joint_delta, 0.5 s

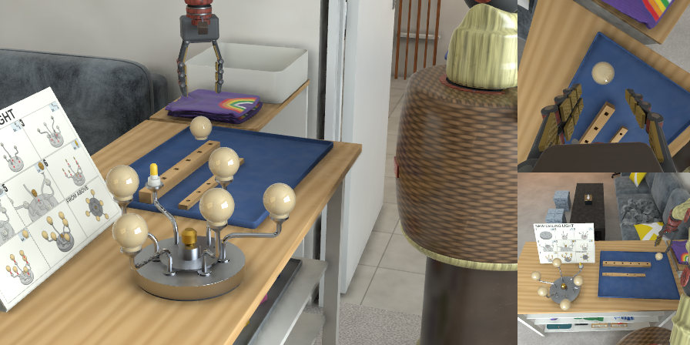R joints 36 51 21 54 0 54 40, 649 -441 1011, -1 1 -100, -97 -24 1, 74. Torso joints 411. Base. Camera 436 1673 1602, 3 -93 -36, -100 -3 0

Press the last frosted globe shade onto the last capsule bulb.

R509561493457498484510500 B500500500
